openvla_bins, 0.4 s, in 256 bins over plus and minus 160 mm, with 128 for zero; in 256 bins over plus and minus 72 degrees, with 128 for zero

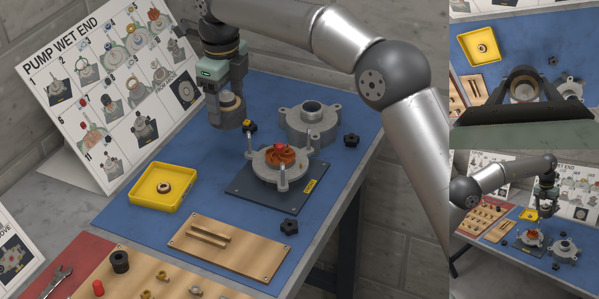R 3 -82 1241, 8 78 63, 50 -57 65, 72. Camera 1714, -8 -78 -62

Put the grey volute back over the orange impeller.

181 145 95 128 128 128 145
